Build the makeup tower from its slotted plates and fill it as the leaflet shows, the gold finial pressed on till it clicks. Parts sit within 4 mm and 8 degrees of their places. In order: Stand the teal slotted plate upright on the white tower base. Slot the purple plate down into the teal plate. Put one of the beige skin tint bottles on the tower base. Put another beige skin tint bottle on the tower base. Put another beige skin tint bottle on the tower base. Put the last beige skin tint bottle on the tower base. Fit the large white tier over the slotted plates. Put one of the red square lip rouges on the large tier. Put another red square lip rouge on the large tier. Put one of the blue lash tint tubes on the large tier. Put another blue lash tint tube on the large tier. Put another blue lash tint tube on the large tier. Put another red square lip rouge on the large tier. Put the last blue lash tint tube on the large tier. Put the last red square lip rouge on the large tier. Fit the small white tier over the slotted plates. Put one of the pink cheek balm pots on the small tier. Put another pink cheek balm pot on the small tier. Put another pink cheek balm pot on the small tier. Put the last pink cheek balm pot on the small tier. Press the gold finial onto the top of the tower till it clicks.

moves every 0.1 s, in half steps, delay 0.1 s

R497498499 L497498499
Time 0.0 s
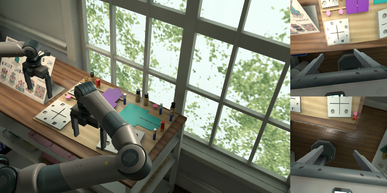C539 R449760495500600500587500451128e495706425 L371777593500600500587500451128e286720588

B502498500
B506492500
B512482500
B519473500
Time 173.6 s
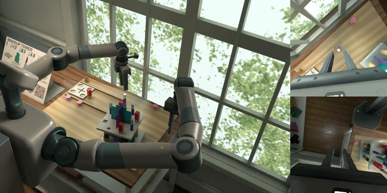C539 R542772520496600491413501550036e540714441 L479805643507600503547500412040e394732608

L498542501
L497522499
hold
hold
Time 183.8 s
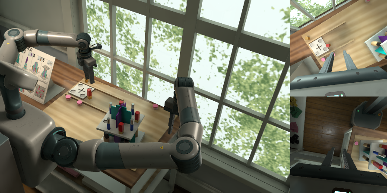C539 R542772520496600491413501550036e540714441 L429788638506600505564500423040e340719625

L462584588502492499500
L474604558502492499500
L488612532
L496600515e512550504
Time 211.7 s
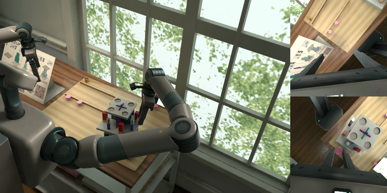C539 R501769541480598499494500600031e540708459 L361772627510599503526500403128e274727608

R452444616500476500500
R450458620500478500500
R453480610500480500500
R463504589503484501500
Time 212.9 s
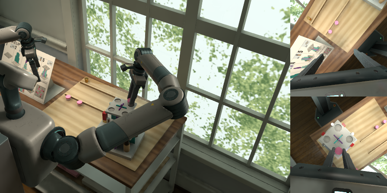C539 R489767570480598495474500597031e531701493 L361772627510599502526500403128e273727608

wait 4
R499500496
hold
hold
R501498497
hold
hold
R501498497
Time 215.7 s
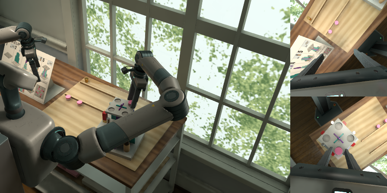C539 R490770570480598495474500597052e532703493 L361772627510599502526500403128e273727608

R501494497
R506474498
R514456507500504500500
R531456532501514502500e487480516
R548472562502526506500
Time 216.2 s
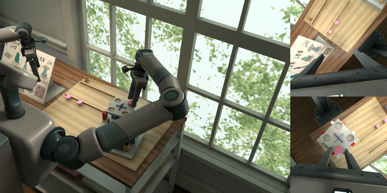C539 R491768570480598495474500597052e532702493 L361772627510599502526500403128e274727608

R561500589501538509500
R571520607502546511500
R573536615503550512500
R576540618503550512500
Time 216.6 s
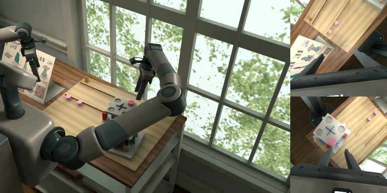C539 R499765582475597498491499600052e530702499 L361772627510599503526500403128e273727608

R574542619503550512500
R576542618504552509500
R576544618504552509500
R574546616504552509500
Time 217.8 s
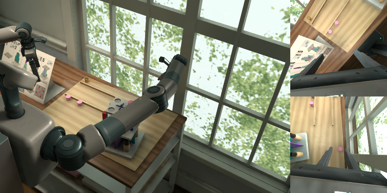C539 R528795629468590530568500573052e518730529 L360772627510599502526500403128e273727608

R499630510509544506500e525558472 Le505502504
R492616513506534506500
R491590518504522502500
R488566518 L499498498
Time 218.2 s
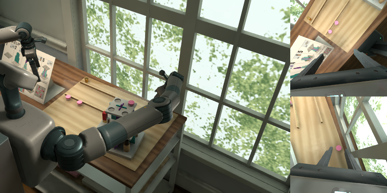C539 R529816631474587541584500554052e523739523 L361772627510599502526500403128e273727608

R492538513
hold
hold
hold
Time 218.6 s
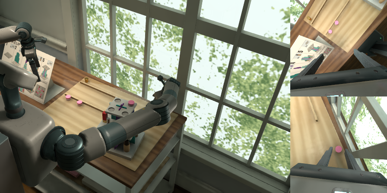C539 R528825634475587543587500550052e521744526 L361772627510599502526500403128e273727608

R498500497
R497512502503500501500
R494524506
R495532511
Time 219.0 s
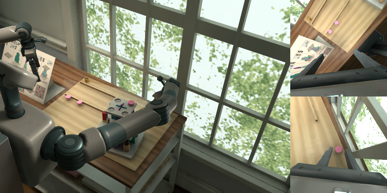C539 R527826634475587543587500550052e521744526 L360772627510599502526500403128e273727608

R493530512
R493520507
hold
hold
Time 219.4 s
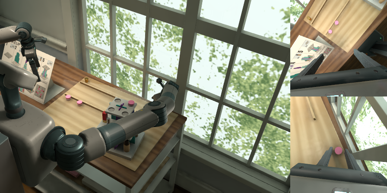C539 R526831636475586544587500550052e518748528 L361772627510599502526500403128e273727608

hold
R501498497500500500472
hold
hold
hold
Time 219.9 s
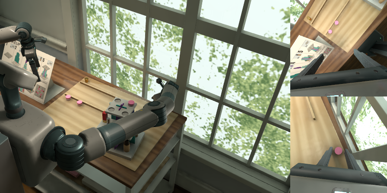C539 R526831636475586544587500550052e518749528 L361772627510599502526500403128e273727608

hold
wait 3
R498494497
R492478496
R486456493
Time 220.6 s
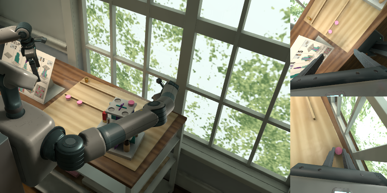C539 R526831636475587544587500550030e518749529 L361772627510599502526500403128e273727608

R477430491
R472410487501498502500
R476386489501496502500
R483368492501494502500
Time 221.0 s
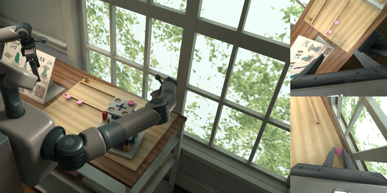C539 R524823636475586544587500550030e521742525 L361772627510599502526500403128e273727608

R491354494500492500500
R495350496498492501500
R497346495498492501500
R496346493500492500500
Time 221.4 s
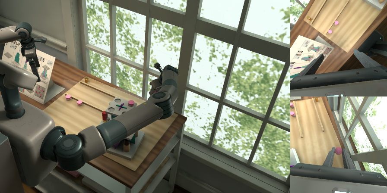C539 R522802635473586543585500553030e523729523 L361772627510599502526500403128e273727608

R493348486500492500500
R486354471500490500500
R474368443500490500500
R461390416500490500500
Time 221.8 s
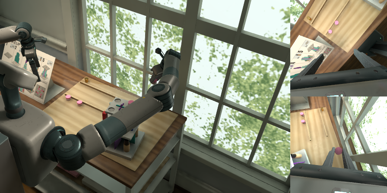C539 R521778634472586542583500556030e522717521 L361772627510599502526500403128e273727608

R450420389500490500500
R442448373499490503500e545450384
R438468363499490503500e545462379
R436480360499492503500
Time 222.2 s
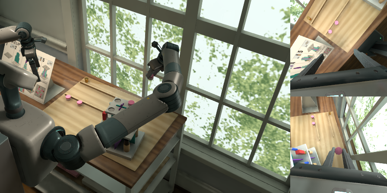C539 R514763619470586541580499561030e528707506 L360772627510599502526500403128e273727608

R434486357498492501500
R432486358498492501500
R432488358498490501500
R432486358498490501500
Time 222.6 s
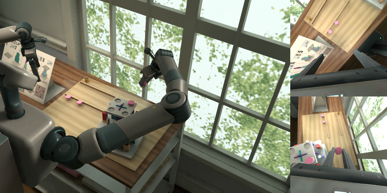C539 R504760598468586540577499564030e534702486 L361772627510599502526500403128e273727608

R432488358498490501500
R433488359498492501500
R433488359498492501500e508506396
R437490364498492501500
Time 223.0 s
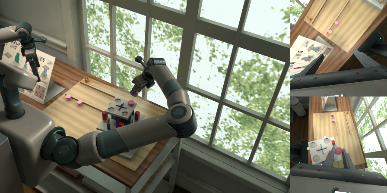C539 R493758576467586538574499567030e537702467 L361772627510599502526500403128e274727608

R444506383498492501500
R457524409
R472540444
R486546471
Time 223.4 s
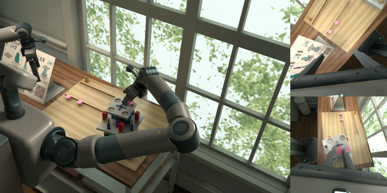C539 R484758557466586537572499570030e538704453 L361772627510599502526500403128e274727608

R494540487499498503500
R497530495
R498518497
hold
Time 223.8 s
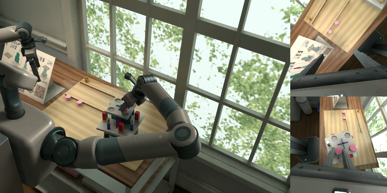C539 R483765553464586536571500571030e539708450 L361772627510599502526500403128e274727608

R499502498
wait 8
R499498498
hold
hold
R499500498
R502504496
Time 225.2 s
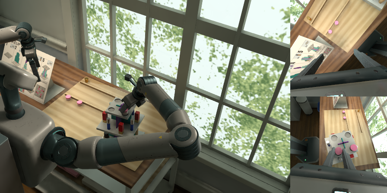C539 R483766553464586536571500571030e539709450 L361772627510599502526500403128e274727608

R504508495
R504510495
R502512496
R501512497
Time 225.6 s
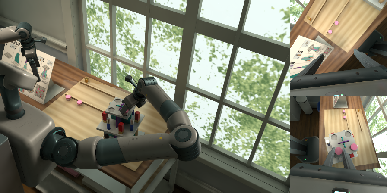C539 R483767553464586536571500571030e539709450 L361772627510599502526500403128e274727608

R499510498
R498506497
hold
hold
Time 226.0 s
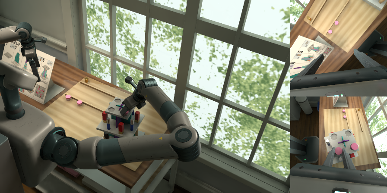C539 R483769553464586536571500571030e540710450 L361772627510599502526500403128e274727608

R499500498
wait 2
R499500498500500500521 L499498498500500500460
L499498498500500500460
L499498498500500500460
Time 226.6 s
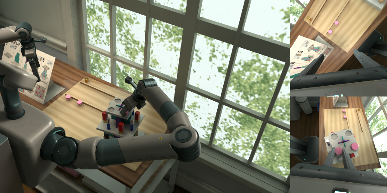C539 R483769553464586536571500571032e540710450 L361772627510599502526500403111e274727608

L499498498500500500464
hold
hold
R504488495 L509508499500496500500
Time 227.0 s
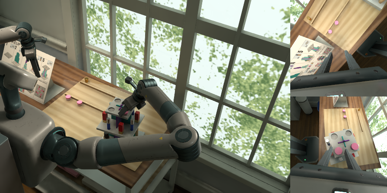C539 R483769553464586536571500571051e540710450 L361772627510599502526500403052e274727608

R511470488 L526522502499490503500
R531462475498498497500e495492474 L549544509499478503500
R555468459496496493500 L573566512498468504500
R580492447492492488500 L590582517498460504500e584512547
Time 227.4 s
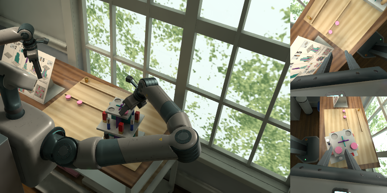C539 R485766552464586536571500571051e539710448 L364775628509600502530500405052e277728610

R597522440487488484500 L600592518498456504500e598516550
R609544437485486481500 L604594520498454504500e607522549
R616556436483484478500 L606596519498452504500
R617560434483484478500 L604596520498452504500
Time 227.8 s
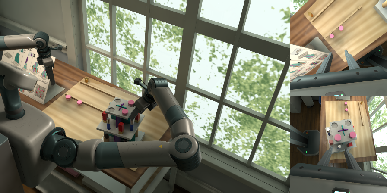C539 R499767543469590529567499575051e539713441 L379788631506600502551499414052e291730618

R616560436483484478500e502524477 L604596520498452504500
R616560436483486478500e501520483 L604596520498452504500
R616558436482486476500 L604598520498454504500
R612556438483486478500 L596596518497458502500
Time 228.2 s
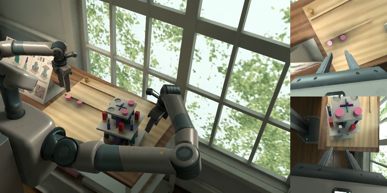C539 R517777533477596519560499580051e539718436 L395804634502600501572499430052e309736624

R606552442486486478500 L579594515498464501500
R593544448487488480500 L555586511500474500500
R575536458489490483500 L532574505500484500500
R551524469492492488500 L514552503
